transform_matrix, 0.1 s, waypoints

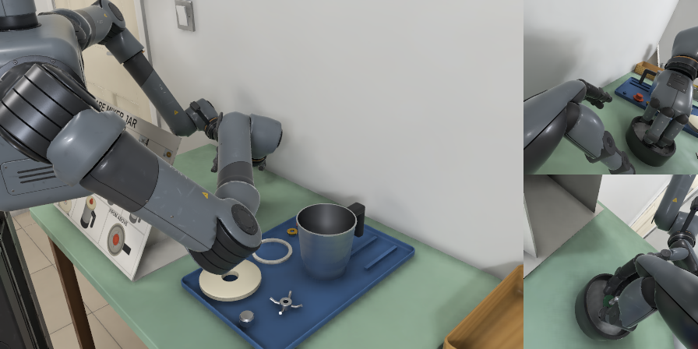R 410 138 36, 0 -1 -100, -31 95 -1, 19, tips 17 29 124, 25 64 124, 6 66 125, -14 43 57. L 455 246 67, -27 -79 -55, -92 38 -9, 96, tips 17 13 122, 29 -106 123, 6 -107 125, -13 -40 67. Base. Camera 140 -845 618, 29 84 -45, 94 -35 -4
right matrix: -0.952 -0.306 0.002 0.410 -0.306 0.952 -0.010 0.138 0.001 -0.010 -1.000 0.036; gripper: 0.019; thumb: 0.017 0.029 0.124; index: 0.025 0.064 0.124; middle: 0.006 0.066 0.125; ring: -0.014 0.043 0.057
left matrix: -0.280 -0.921 -0.273 0.455 -0.485 0.381 -0.787 0.246 0.829 -0.088 -0.553 0.067; gripper: 0.096; thumb: 0.017 0.013 0.122; index: 0.029 -0.106 0.123; middle: 0.006 -0.107 0.125; ring: -0.013 -0.040 0.067
base: 0.000 0.000 0.000

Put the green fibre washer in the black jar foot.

right matrix: -0.948 -0.317 0.000 0.410 -0.317 0.948 -0.007 0.139 0.003 -0.006 -1.000 0.036; gripper: 0.028; thumb: 0.017 0.024 0.123; index: 0.025 0.067 0.124; middle: 0.006 0.071 0.125; ring: -0.013 0.042 0.056
left matrix: -0.281 -0.922 -0.267 0.455 -0.481 0.376 -0.792 0.246 0.830 -0.094 -0.549 0.068; index: 0.029 -0.106 0.124
base: 0.000 0.000 0.001
